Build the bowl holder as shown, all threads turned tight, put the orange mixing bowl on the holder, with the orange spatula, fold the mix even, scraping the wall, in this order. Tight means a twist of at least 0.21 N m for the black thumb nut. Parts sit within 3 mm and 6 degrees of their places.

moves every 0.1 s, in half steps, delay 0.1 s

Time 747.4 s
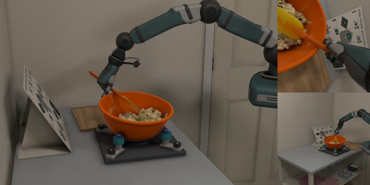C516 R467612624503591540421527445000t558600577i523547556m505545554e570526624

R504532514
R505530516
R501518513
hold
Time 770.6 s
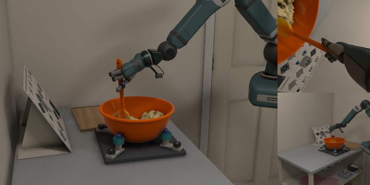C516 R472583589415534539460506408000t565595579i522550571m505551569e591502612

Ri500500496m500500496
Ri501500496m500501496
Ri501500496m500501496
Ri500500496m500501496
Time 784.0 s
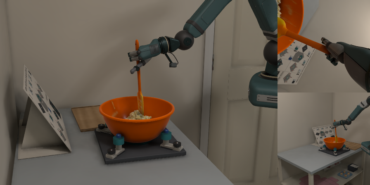C516 R486567592412528538459493409000t566596578i523545556m505545554e607491615

hold
hold
hold
hold
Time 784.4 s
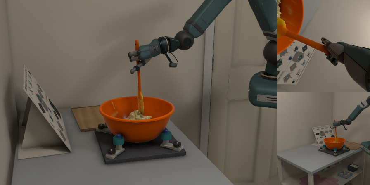C516 R486567592412528538459493409000t566596578i523545556m505545554e607491615

hold
hold
hold
hold
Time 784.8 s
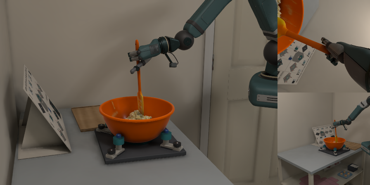C516 R486567592412528538459493409000t566596578i523545556m505545554e607491615

hold
hold
hold
hold
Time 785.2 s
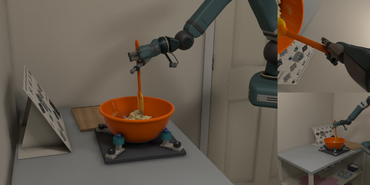C516 R486567592412528538459493409000t566596578i523545556m505545554e607491615

hold
hold
hold
hold
hold
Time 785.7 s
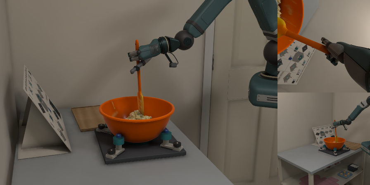C516 R486567592412528538459493409000t566596578i523545556m505545554e607491615

hold
hold
hold
hold
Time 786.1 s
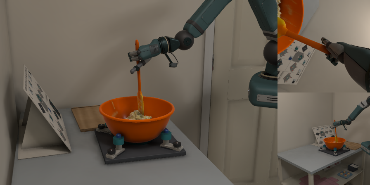C516 R486567592412528538459493409000t566596578i523545556m505545554e607491615

hold
hold
hold
hold
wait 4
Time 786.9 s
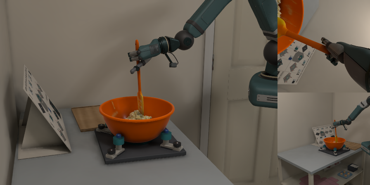C516 R486567592412528538459493409000t566596578i523545556m505545554e607491615

hold
hold
hold
hold
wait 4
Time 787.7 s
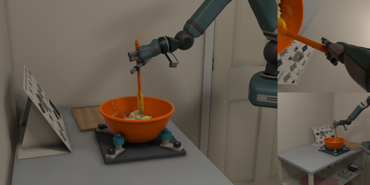C516 R486567592412528538459493409000t566596578i523545556m505545554e607491615

hold
hold
hold
hold
hold
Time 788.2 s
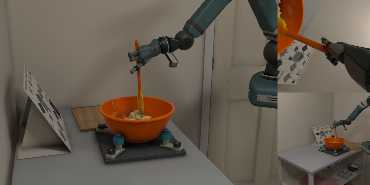C516 R486567592412528538459493409000t566596578i523545556m505545554e607491615

hold
hold
hold
hold
hold
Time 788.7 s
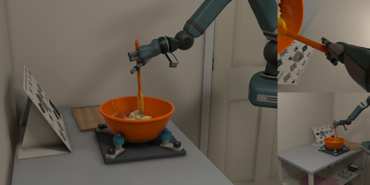C516 R486567592412528538459493409000t566596578i523545556m505545554e607491615

hold
hold
hold
hold
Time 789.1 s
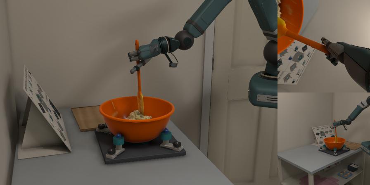C516 R486567592412528538459493409000t566596578i523545556m505545554e607491615

hold
hold
hold
hold
hold
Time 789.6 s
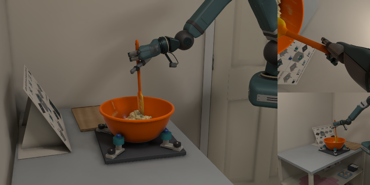C516 R486567592412528538459493409000t566596578i523545556m505545554e607491615

hold
hold
hold
hold
hold
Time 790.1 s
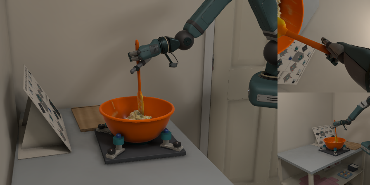C516 R486567592412528538459493409000t566596578i523545556m505545554e607491615

hold
hold
hold
hold
hold
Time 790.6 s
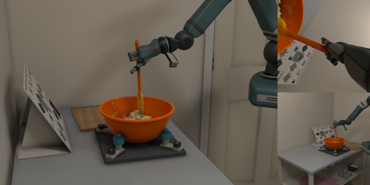C516 R486567592412528538459493409000t566596578i523545556m505545554e607491615

hold
hold
hold
hold
hold
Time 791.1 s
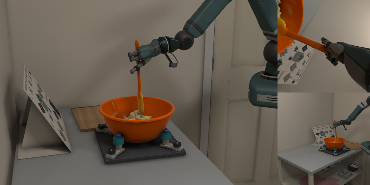C516 R486567592412528538459493409000t566596578i523545556m505545554e607491615

hold
hold
hold
hold
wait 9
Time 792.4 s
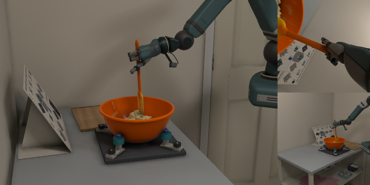C516 R486567592412528538459493409000t566596578i523545556m505545554e607491615

hold
hold
hold
hold
hold
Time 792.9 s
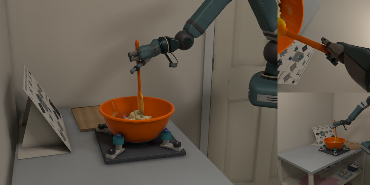C516 R486567592412528538459493409000t566596578i523545556m505545554e607491615

hold
hold
hold
hold
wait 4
